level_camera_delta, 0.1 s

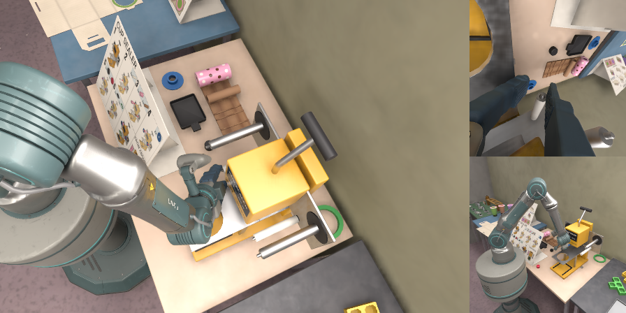R 7 821 283, 22 66 72, -31 -65 70, 34. Base. Camera 1763, 6 93 37, 100 -7 0

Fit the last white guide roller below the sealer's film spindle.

R502500501500500500500
